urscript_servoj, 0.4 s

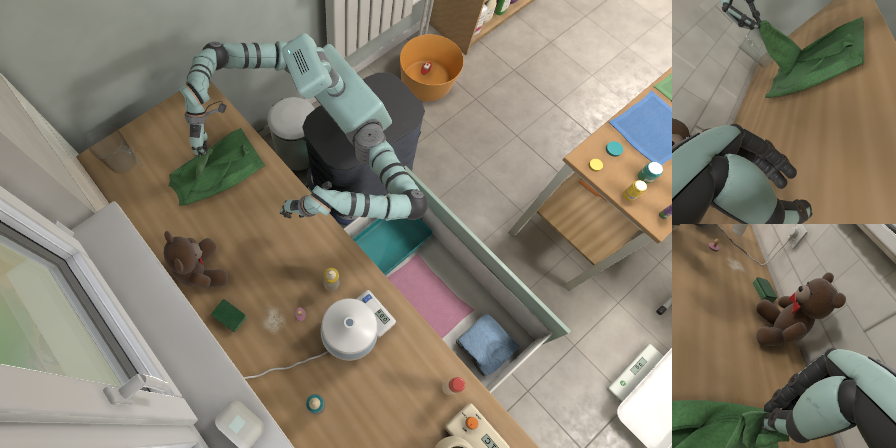R joints 123 50 -59 76 124 -97 44, 621 -37 447, 0 0 -100, 72 69 0, 0, tips 13 32 105, 18 42 105, 4 40 105. L joints 115 108 -71 114 144 -79 11, 489 296 379, 0 0 -100, -69 72 0, 23, tips 13 -22 104, 17 -57 105, 3 -57 106. Torso joints 97. Base. Camera 732 912 1883, -20 -32 -93, -82 57 -1
servoj([2.1457, 0.8677, -1.0298, 1.3315, 2.1590, -1.6856, 0.7653]) # right
rq_move(255) # right
set_thumb([0.013, 0.032, 0.105]) # right
set_index([0.018, 0.042, 0.105]) # right
set_middle([0.004, 0.040, 0.105]) # right
servoj([2.0073, 1.8823, -1.2378, 1.9941, 2.5204, -1.3839, 0.2007]) # left
rq_move(184) # left
set_thumb([0.013, -0.022, 0.104]) # left
set_index([0.017, -0.057, 0.105]) # left
set_middle([0.003, -0.057, 0.106]) # left
set_torso([0.097])
set_base([0.000, 0.000, 0.0000])

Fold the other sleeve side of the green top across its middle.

servoj([2.1430, 0.7671, -1.0630, 1.3099, 2.0660, -1.6236, 0.8269]) # right
set_thumb([0.018, 0.072, 0.079]) # right
set_index([0.015, 0.016, 0.089]) # right
set_middle([0.005, 0.028, 0.097]) # right
rq_move(183) # left
set_thumb([0.013, -0.021, 0.105]) # left
set_index([0.018, -0.057, 0.105]) # left
set_middle([0.003, -0.057, 0.105]) # left
